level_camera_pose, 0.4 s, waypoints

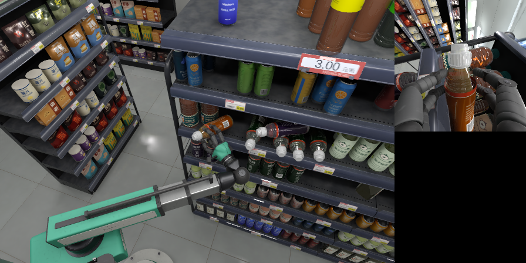R -7 864 684, -56 -15 82, 24 -97 -1, 47, tips 19 -31 146, 18 32 146, -18 36 146, -18 -35 146. Camera 2120, -4 78 63, 100 6 0
R498716421444485582524403499047t500500500i500500500m500500500r500500500

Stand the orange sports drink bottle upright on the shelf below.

R498714417446482582521403492029t500523492i500463486m500462487r500539486
